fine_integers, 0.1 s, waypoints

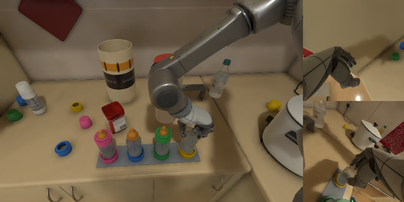R 397 -221 125, 0 0 -100, -18 -98 0, 34, tips 14 24 134, 27 74 136, 6 74 135, -11 47 60. L 509 501 283, 0 0 -100, -26 -97 0, 46, tips 13 -19 134, 26 -81 135, 7 -81 135, -11 -44 71. Base. Head -13 42. Camera 136 -17 545, 72 -17 -67, -22 -97 0
39670,-22120,12465,31260,-2761,33,3439,1415,2366,13405,2673,7402,13584,632,7449,13516,-1097,4707,6008,50865,50137,28255,31139,-4132,53,4566,1348,-1945,13385,2573,-8128,13512,727,-8135,13537,-1057,-4362,7112,0,0,0,-2269,7336

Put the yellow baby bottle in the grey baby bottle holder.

39670,-22120,12065,31270,-2759,37,2082,1516,4469,12899,2394,6131,13267,608,6660,13219,-1096,4715,6010,50843,50152,28259,31082,-4307,44,4502,1370,-1948,13388,2573,-8169,13510,724,-8136,13465,-1054,-4364,6959,-6,1,9,-2248,7336
